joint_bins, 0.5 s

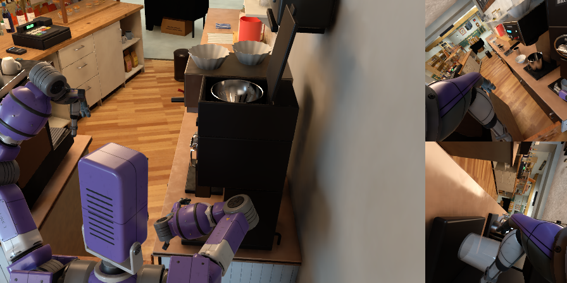R joints 116 30 -121 117 16 -92 45, 551 -154 114, 49 -75 -44, 82 56 -4, 96, tips 15 -12 123, 21 104 125, 4 106 125, -13 106 122. L joints 164 35 -82 70 96 -110 37, 447 193 587, 0 0 -100, -100 0 0, 96, tips 15 12 123, 21 -106 124, 4 -106 125, -13 -107 122. Torso joints 467. Camera -512 -245 1201, 83 2 -56, 5 -100 4

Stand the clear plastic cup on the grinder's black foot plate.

153 112 166 158 201 96 106 255 128 128 128 128 128 128 128 128 128 128 128 128 128 128 128 128 128 128 128 255 128 128 128 128 128 128 128 128 128 128 128 128 128
